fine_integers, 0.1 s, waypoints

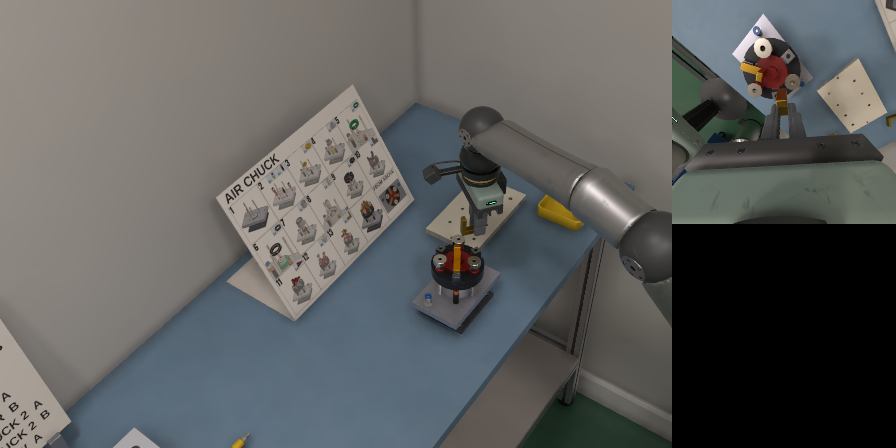R 630 100 190, 0 0 -100, 95 -30 0, 11. Base. Camera -197 790 1256, 64 -31 -70, -51 -85 -9
63010,10046,18977,25325,18589,64,1108,0,0,0

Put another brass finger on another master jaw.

62097,10729,17477,24145,20102,64,0,-16,44,4
